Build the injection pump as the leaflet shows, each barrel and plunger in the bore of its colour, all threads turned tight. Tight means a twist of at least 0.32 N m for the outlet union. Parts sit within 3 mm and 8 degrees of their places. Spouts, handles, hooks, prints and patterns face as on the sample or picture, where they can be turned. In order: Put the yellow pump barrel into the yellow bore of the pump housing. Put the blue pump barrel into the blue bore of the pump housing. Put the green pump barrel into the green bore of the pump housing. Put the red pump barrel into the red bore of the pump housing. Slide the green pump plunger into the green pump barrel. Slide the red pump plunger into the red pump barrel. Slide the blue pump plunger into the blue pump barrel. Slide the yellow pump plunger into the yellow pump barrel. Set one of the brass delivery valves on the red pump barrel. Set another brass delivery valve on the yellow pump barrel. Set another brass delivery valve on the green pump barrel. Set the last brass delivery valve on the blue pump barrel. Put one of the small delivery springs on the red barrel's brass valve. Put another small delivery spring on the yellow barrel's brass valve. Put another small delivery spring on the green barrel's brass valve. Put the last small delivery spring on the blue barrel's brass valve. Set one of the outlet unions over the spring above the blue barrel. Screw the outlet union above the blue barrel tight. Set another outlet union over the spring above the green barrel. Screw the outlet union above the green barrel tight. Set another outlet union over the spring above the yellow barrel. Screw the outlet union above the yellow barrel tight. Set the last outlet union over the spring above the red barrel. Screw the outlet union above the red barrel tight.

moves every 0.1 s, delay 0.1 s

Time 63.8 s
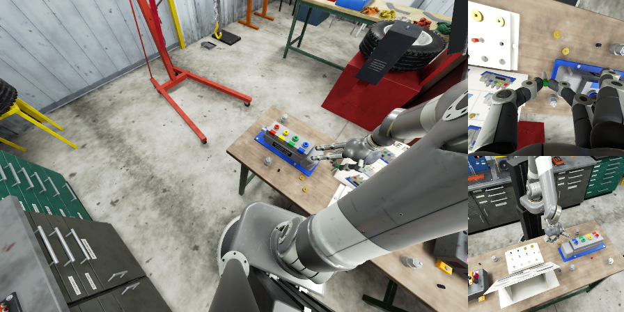C560 R617654330495600503416494553006t500483676i530607671m500512678r470608671e567523273

R471484539
R471486540
R470489541
R469492541
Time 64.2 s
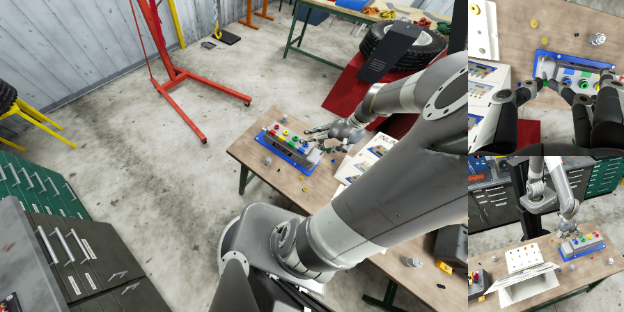C560 R604647348494600503416494553006t500483676i530607671m500512678r470608671e563523277

R470495541e494506520
R470499540
R473506536
R479513528
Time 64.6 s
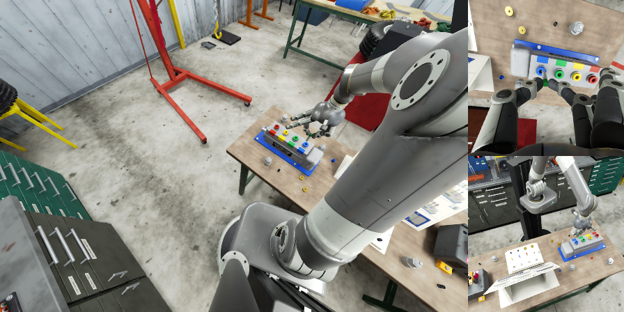C560 R590644366494600503416494553006t500483676i530607671m500512678r470608671e561526285

R488514516
R495512506
R500506501
R501502500
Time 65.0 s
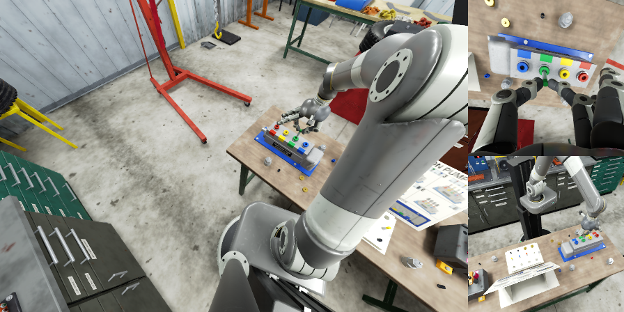C560 R584650374494600503416494553006t500483676i530607671m500512678r470608671e561529293

R501500500501499500500
R500500499
hold
hold
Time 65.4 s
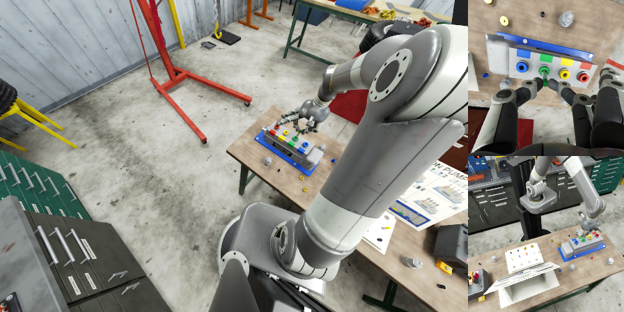C560 R584651374494600504415493553006t500483676i530607671m500512678r470608671e561529293

hold
R500503501
R500507501
R500508501
R500509500
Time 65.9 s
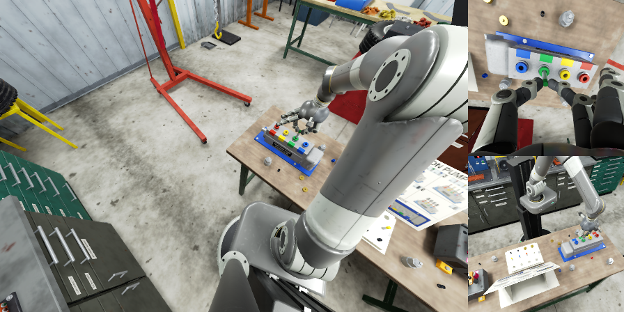C560 R584652375494600504415493552006t500483676i530607671m500512678r470608671e561529294

R500515500
R500521500
R500519500
R499513500
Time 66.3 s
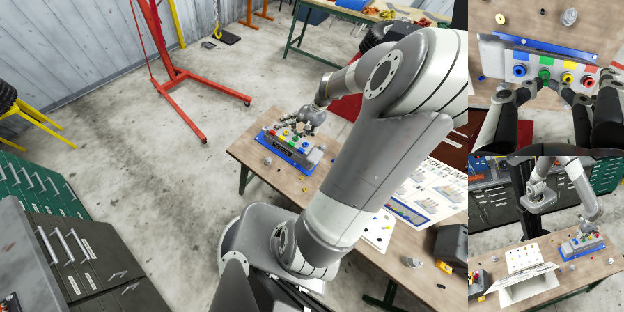C560 R584659375494600504415493553006t500483676i530607671m500512678r470608671e562531297

R499506500
hold
hold
hold
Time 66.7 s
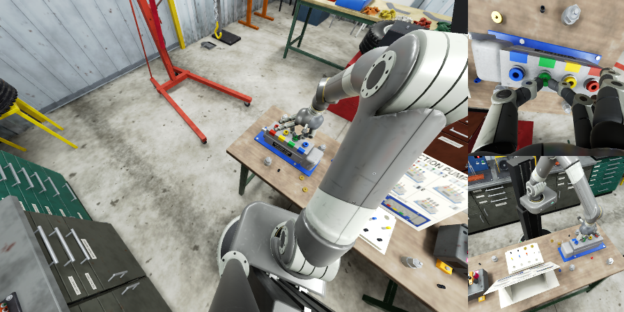C560 R583662375494600504415493553006t500483676i530607671m500512678r470608671e563532299

Rt500505498m500493497
Rt500499500m500499500
Rt500498500m500501500
Rt500497500m500503500
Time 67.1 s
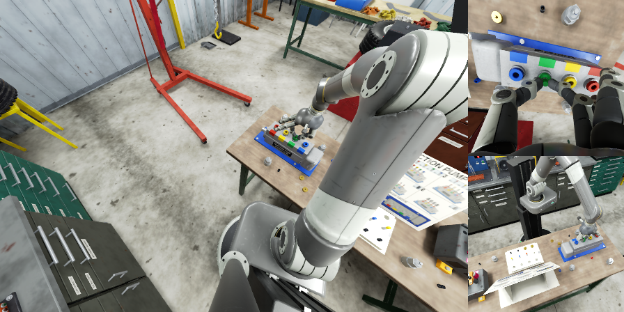C560 R583662375494600504415493553008t500482676i530607671m500513678r470608671e563532299

Rt500497500m500504500
Rt500496500i500505497m500506500r500505497
Rt500498500i500510493r500511492
hold
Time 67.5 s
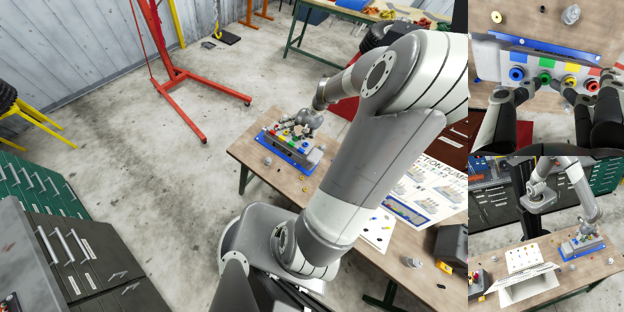C560 R583662375494600504415493553016t500479676i530609670m500518678r470609670e563532299

Ri500508494r500506495
Ri500506495r500505495
Ri500505495r500507494
Ri500505496r500508493
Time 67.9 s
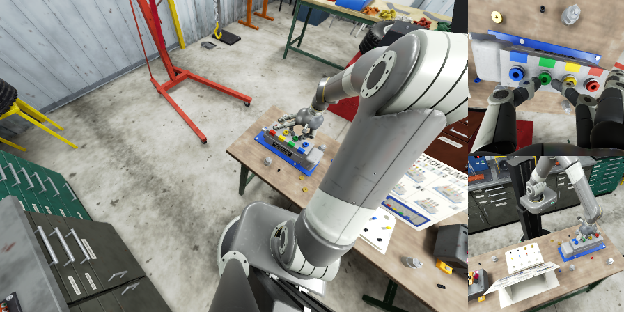C560 R583662375494600504415493553018t500478676i530618663m500520678r470617663e563532299

Ri500505496
Ri500503497
Ri500505496
R500497499
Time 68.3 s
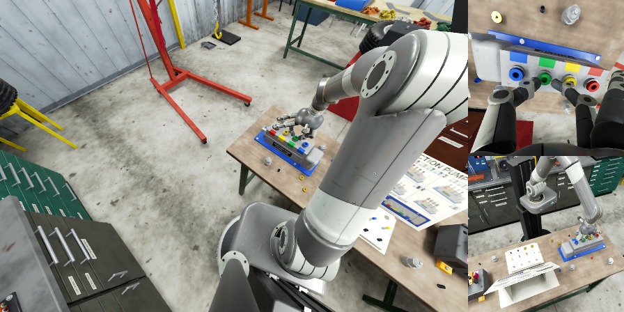C560 R583662375494600504415493553018t500478676i530621660m500520678r470624657e563532299

R501493499i500504497
R504489495t500498500m500502500
R508486487
R514485476t500498500
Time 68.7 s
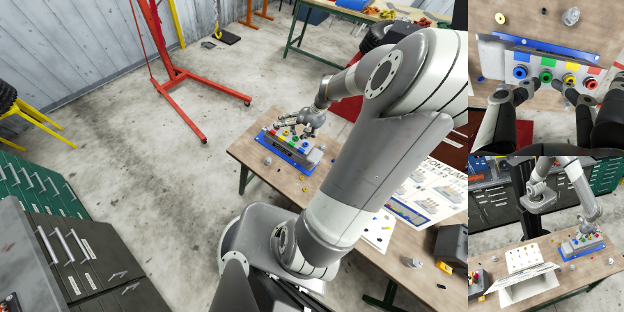C560 R584659374494600504415493552019t500478676i530625657m500520678r470624657e563531296

R521486468
R526491462
R529497460
R531502460i500502498
